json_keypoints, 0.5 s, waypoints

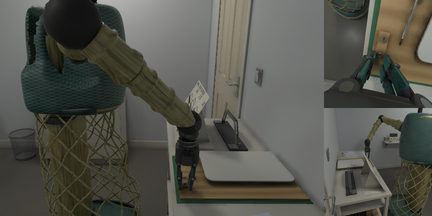R 516 -431 36, -1 0 -100, 100 3 -1, 22. Base. Camera 514 -1235 568, -10 95 -30, 99 11 1
{"arm": {"points": [517.5, -430.6, 156.3, 495.4, -431.7, 36.5, 537.3, -430.3, 36.1]}, "base": [0.0, 0.0, 0.000]}

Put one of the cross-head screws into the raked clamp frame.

{"arm": {"points": [516.9, -430.2, 154.7, 506.0, -430.9, 34.8, 526.0, -430.2, 34.6]}}
